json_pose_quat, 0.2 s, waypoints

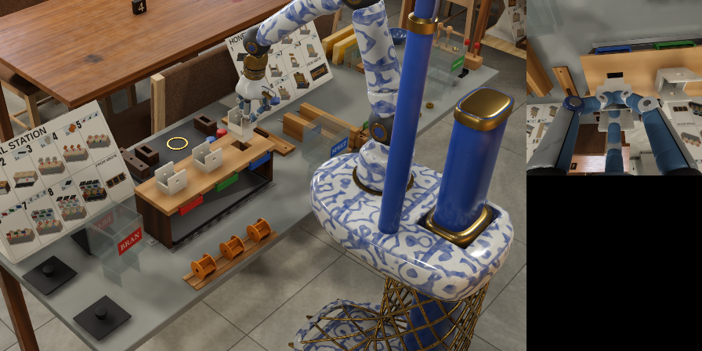R 463 82 259, 12 -1 -99, 57 82 6, 0, tips 0 -9 144, 6 0 144, -9 5 146. Base. Camera -658 1276 1342, 52 -59 -62, -74 -67 1
{"arm": {"position": [0.463, 0.082, 0.259], "rotation": [0.058, 0.300, 0.952, 0.013], "gripper": 0.000, "thumb": [0.000, -0.009, 0.144], "index": [0.006, 0.000, 0.144], "middle": [-0.009, 0.005, 0.146]}, "base": [0.000, 0.000, 0.000]}

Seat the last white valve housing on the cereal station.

{"arm": {"position": [0.464, 0.084, 0.242], "rotation": [0.058, 0.283, 0.957, 0.016], "gripper": 0.019, "thumb": [0.000, 0.009, 0.133], "index": [-0.019, -0.012, 0.124], "middle": [0.018, -0.011, 0.124]}}
